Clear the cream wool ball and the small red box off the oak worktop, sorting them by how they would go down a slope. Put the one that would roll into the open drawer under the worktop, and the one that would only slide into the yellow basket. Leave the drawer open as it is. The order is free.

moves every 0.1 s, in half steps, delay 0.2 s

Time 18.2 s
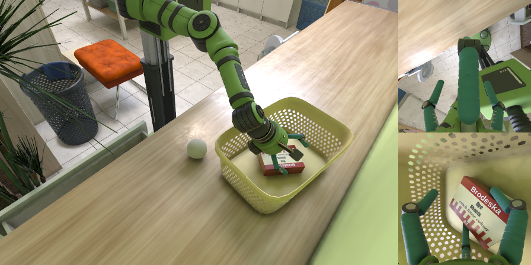C547 R569646359568573506471534410102e506578416 L545550468500600500432500427102e558510535

R461364498502502504500
R458362502505504506500
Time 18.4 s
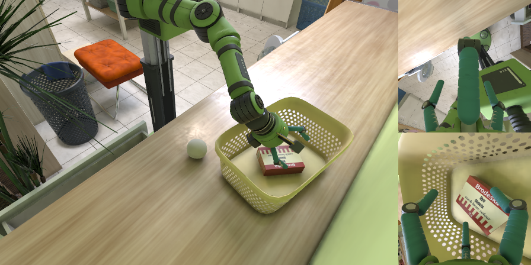C547 R567637359567574506471534410102e508571418 L545550468500600500432500427102e558510535

R454364502511512512500
R453364505516520517500
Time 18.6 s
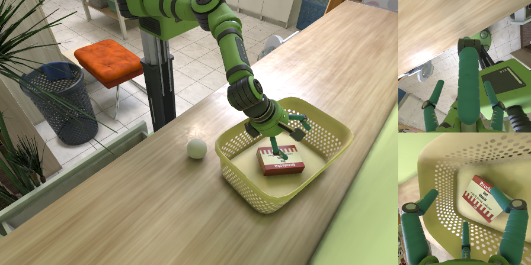C547 R564626359567574506470534411102e508564421 L545550469500600500432500427102e558510535

R449366506518526522500
R442370510519530524496
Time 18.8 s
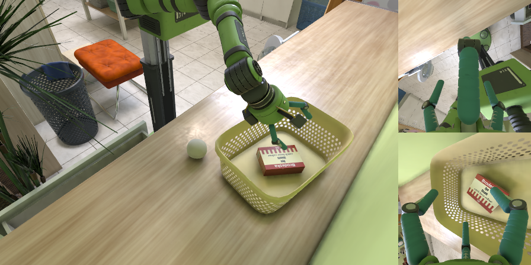C547 R560615359566575506468535412102e508557423 L545550468500600500432500427102e558510535

R428382513520534526500
R413398514520536526496
